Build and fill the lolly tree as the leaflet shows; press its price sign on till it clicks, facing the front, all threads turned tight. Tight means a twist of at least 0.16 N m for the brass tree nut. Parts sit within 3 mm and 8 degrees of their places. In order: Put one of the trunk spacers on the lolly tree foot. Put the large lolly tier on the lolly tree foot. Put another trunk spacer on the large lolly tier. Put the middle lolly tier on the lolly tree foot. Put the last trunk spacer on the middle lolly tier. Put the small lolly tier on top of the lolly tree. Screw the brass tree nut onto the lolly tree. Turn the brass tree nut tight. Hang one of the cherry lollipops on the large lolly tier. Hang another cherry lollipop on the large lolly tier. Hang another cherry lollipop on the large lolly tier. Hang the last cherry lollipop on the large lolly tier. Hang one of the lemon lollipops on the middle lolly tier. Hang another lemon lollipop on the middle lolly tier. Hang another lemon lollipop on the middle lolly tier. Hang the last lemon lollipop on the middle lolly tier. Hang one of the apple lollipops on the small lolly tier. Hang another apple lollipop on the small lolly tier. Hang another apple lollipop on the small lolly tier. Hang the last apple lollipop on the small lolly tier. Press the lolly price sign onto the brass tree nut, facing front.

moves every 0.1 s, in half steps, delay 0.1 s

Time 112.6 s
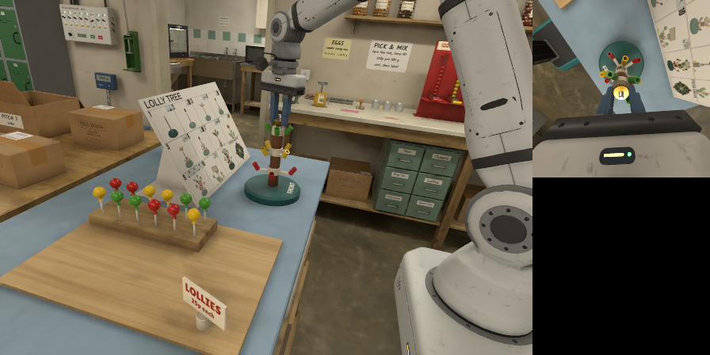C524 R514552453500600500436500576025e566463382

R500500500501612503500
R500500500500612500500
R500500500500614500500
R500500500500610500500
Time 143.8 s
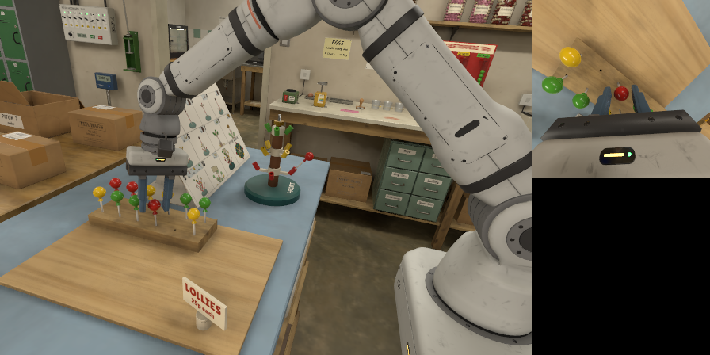C524 R448586389491598485413485453027e528482368

hold
hold
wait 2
R502490501
R502478501
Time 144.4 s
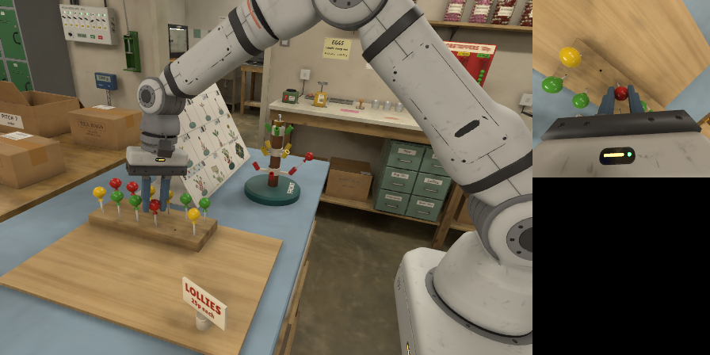C524 R448586389491598485413485453023e528482368

R501458503502498501500
R501442503
R508428507507492498500
R519420512513486499500
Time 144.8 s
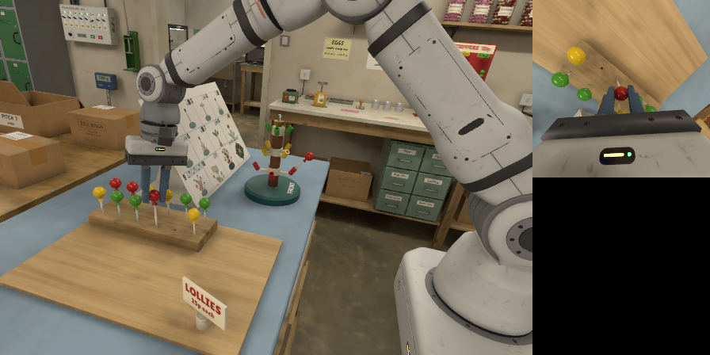C524 R448578389491599486414485452023e531478367

R537422516519480496500
R555428523521478495500
R570442531522476493500
R580456537523476491500
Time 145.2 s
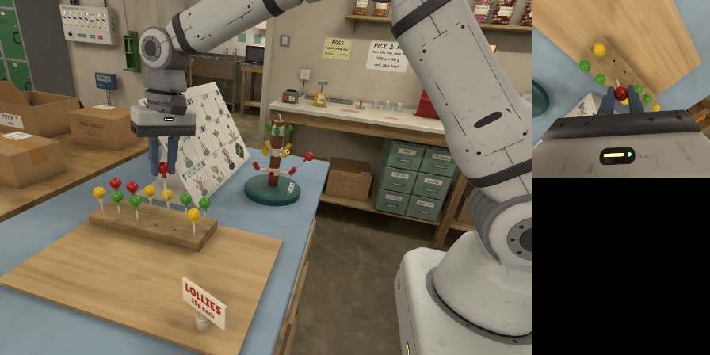C524 R455564392494600496420493441023e539471364

R588470540523476491500
R591480543521476491500
R592490546521476489500
R591496548521476489500
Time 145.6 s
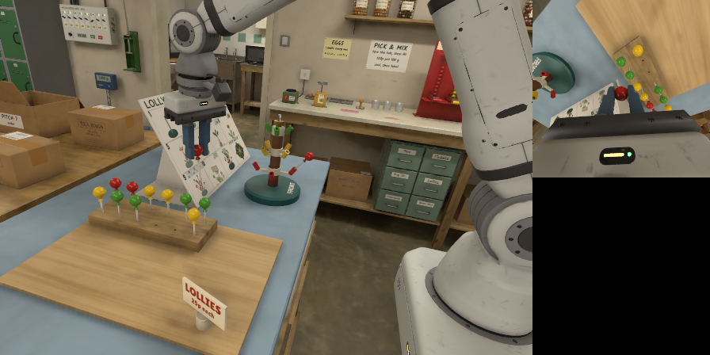C524 R472557400498599510431506428023e551463361

R590502551522476487500
R588508555520476486500
R583514557520476486500
R577520557520478486500
